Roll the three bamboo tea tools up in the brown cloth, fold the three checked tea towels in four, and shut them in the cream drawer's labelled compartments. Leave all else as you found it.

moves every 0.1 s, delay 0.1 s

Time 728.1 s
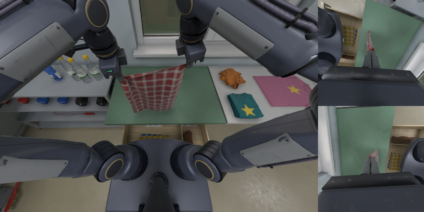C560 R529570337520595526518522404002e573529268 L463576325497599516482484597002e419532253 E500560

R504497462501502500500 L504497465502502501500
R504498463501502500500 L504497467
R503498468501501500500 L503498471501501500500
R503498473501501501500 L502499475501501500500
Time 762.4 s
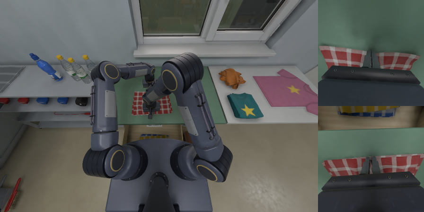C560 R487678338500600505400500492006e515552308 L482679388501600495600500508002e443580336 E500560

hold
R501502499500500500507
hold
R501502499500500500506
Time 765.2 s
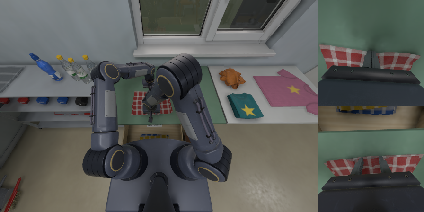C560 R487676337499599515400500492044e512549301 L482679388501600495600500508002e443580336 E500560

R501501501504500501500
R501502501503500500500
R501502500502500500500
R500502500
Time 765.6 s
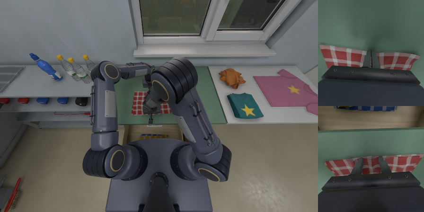C560 R487677338498598520400500492044e509549298 L483679388501600495600500508002e443580336 E500560

R500503499
R500503500
R500503499
hold
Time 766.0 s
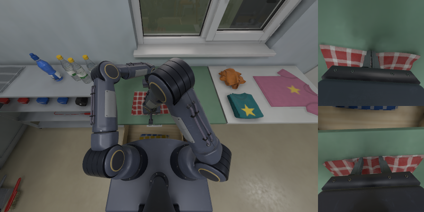C560 R487678338498598521400500492044e507550298 L483679388501600495600500508002e443580336 E500560

R500503499500500500492
hold
hold
R500503499500500500504
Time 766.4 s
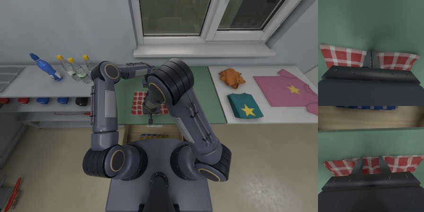C560 R487678338498598521400500492037e507550298 L482679388501600495600500508002e443580336 E500560

R501503499500500500495
hold
hold
hold
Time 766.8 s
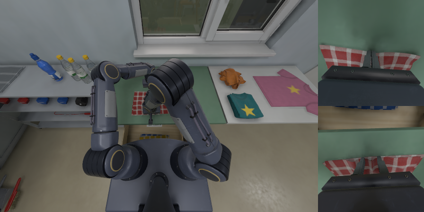C560 R487678338498598521400500492032e507550298 L483679388501600495600500508002e443580336 E500560

R501503499499500500493
hold
R501503499500500500495
hold
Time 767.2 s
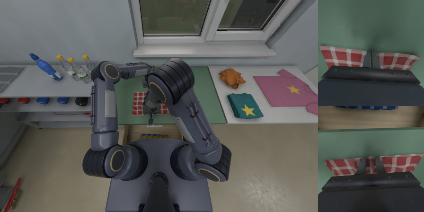C560 R487678338499598521400500492021e507550298 L482679388501600495600500508002e443580336 E500560

R501503499500500500494
hold
R501503499500500501494
hold
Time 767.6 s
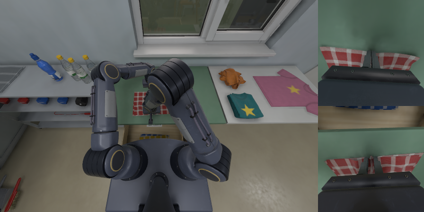C560 R487678338499598521400500492010e507550298 L483679388501600495600500508002e443580336 E500560

R500503499500500500497
hold
R500503499499500500497
hold
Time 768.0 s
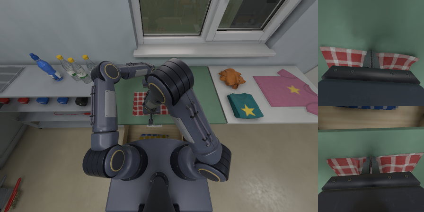C560 R487678338499598521400500492002e507550298 L482679388501600495600500508002e443580336 E500560

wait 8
R500501499 L501500499
R500499499499500500500 L501498499
R500496499498500500500 L500495499
R501493500497500500500 L500492500
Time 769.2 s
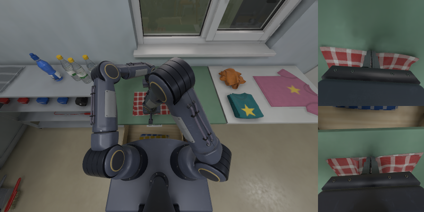C560 R487678338499598520400500492002e508550299 L483678388501600495600500508002e443580336 E500560

R501491500496500500500 L501490500
R501490500496500500500 L501489500
R500489500496500500500 L501489500
R500489500496500500500 L500490500
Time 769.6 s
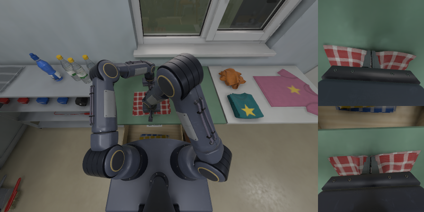C560 R487675338499599515400500492002e513548301 L483675388501600495600500508002e443578335 E500560

R500491500496499500500e514498508 L500490500
R500491501496500500500e513499508 L500490500
R500491500497500500500e510499505 L501491500
R500492500497500500500e508499504 L500492500
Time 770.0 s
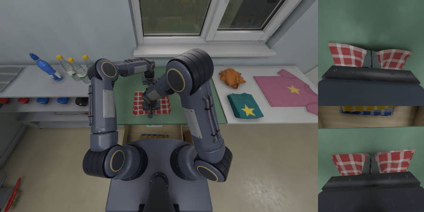C560 R487670339499600509400500492002e519546303 L483671389501600495600500508002e443576334 E500560

R501494500e506500503 L500494500
R501496500499500500500 L500495500
hold
hold
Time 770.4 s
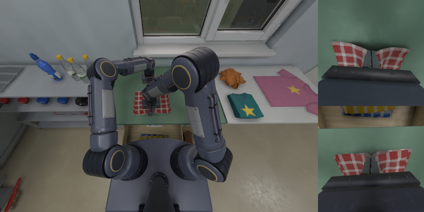C560 R487668339499600506400500492002e522546304 L483668389501600495600500508002e443575333 E500560

hold
hold
R500497499 L500496500
R500493500 L500493500
R500489501 L501489501
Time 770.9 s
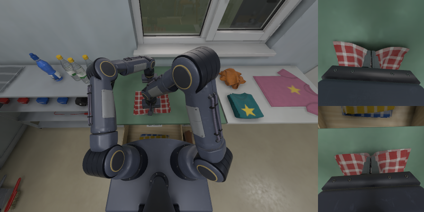C560 R487667339499600506400500492002e522545304 L482667389501600495600500508002e443575333 E500560

R501487501 L501487501
R500485501 L501485501
R500484501 L501483501
R500483502 L501483502
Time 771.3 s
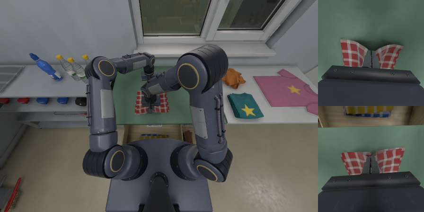C560 R487661340499600506400499492002e524543302 L483661390501600495600500508002e443573332 E500560

R501483503 L500483502
R501483502 L500483502
R500484502 L500484502
R500485502 L500485502500499500500
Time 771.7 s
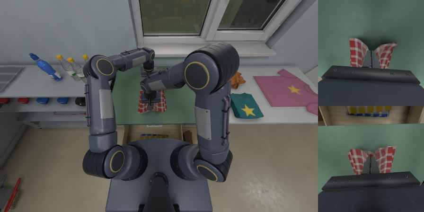C560 R487654341499600506400499491002e528540299 L483654391501600495600500508002e443570331 E500560

R501485502 L500485503
R501485502500499499500 L500484503
R501485502 L500484503
R502484502500499500500 L500484503500499501500
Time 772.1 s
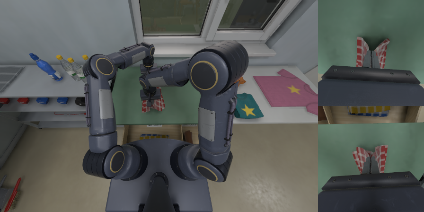C560 R487648342500600506400500491002e530538297 L482648393501600495600500509002e443569330 E500560

R502484502 L499484503500498500500
R502486502500498500500 L499486502500498500500
R502488503 L498488502500498500500
R503491504500498500500 L499491501500498500500
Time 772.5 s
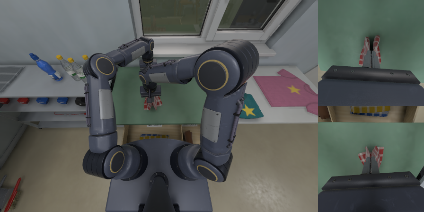C560 R488641344500600505401500488002e533537296 L482641395501600495599500511002e444568330 E500560

R503493503500497500500 L499492500500498500500
R504495504500496500500 L497494499500496500500
R506496505500494500500 L495496499500494500500
R508497506500491500500 L492497499500491500500
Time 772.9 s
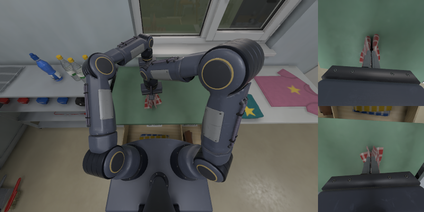C560 R489639346499600505401500484002e535536296 L481639395501600495599500517002e444567329 E500560

R510497507500489500500 L490497498500489501500
R512497508500487500500 L488497498500486500500
R514498509500484500500 L488498498500484500500
R515498510500483500500 L486498498500483500500
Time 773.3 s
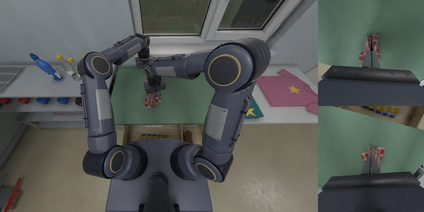C560 R494638349498600505406500466002e539537298 L476638395502600495594500534002e442565328 E500560

R515498510500482500500 L486498498500483500500
R514498510500482500500 L487498497500482500500
R514499511500482500500 L487498497500482500500
R512499511500483500500 L489498497500483500500
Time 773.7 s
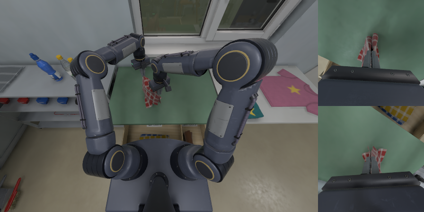C560 R500637354497600504418500442002e545538301 L470637394503600496582500558002e439563326 E500560

R510499510500484500500 L491499497500484500500
R508499511500485500500 L493499497500485501500
R508499512500485500500 L494499496500485500500
R507500513500485500500 L495499494500484500500
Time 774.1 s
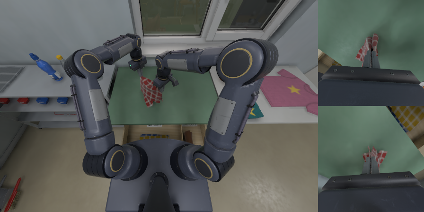C560 R504637360496600503434500425002e549539304 L466637393504600496566500575002e437561324 E500560

R506500515501484500500 L494499492500484500500
R506499516501484500500 L495499492500484500500
R506499516500484500500 L495499491500484500500
R506500516500484500500 L495499490500484500500
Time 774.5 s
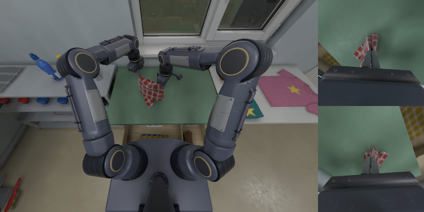C560 R507637367496600502454500411002e551543308 L464637390505600497546500589002e435557321 E500560

R506499517500483500500 L495499490500484500500
R505499516500484500500 L496499490500484500500
R505499516500485500500 L497499490500485500500
R505500514501487500500 L497499490500487500500
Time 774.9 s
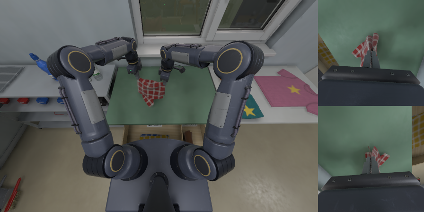C560 R509637374495600501477500403002e553547313 L462637386505600499523500597002e434554317 E500560

R504499514501487501500 L497499491500487500500
R503499511500489500500 L497499492500489500500
R503499510500491500500 L498499493500491500500
R502500507500493500500 L499499494500493500500
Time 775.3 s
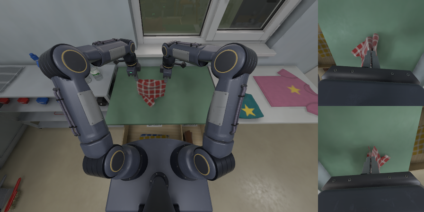C560 R510637380495600500494500400002e554551317 L461637383505600500506500600002e433550314 E500560

R502500504500495500500 L500499496500495500500
R501499502
hold
L499499499
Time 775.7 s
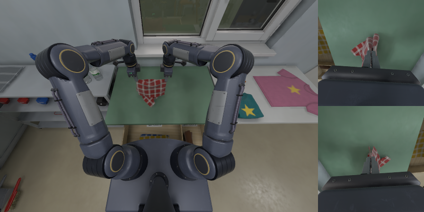C560 R511637382495600500500500400002e554553319 L460637382505600500500500600002e433549313 E500560

hold
hold
hold
hold
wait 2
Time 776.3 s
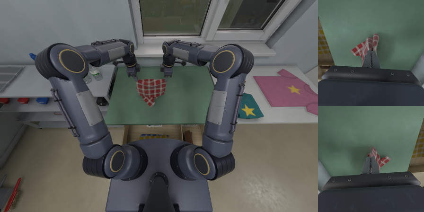C560 R511637382495600500500500400002e554553319 L460637382505600500500500600002e433549313 E500560

hold
hold
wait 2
R502497496500502500500 L503497499500501500500
R503495493500504500500 L505495500500504500500
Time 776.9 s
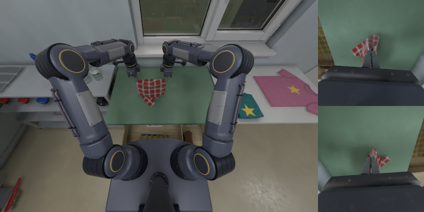C560 R511637382495600500500500400002e554553319 L460637382505600500500500600002e433549313 E500560

R504493489500505500500 L506492500500506500500
R505491487500507500500 L507491500500507500500
R506490485500509500500 L509490501500508500500
R507489484500510500500 L510489501500510500500
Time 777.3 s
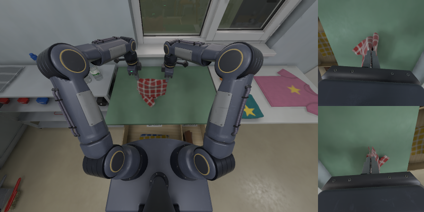C560 R513634378495600500491500400002e556549316 L463634382505600499509500600002e433549313 E500560

R507488483500511500500 L511489501500511500500
R507488481500511500500 L511488502500511500500
R508489481500511500500 L512489502500512500500
R508490482500512500500 L512489501501512500500
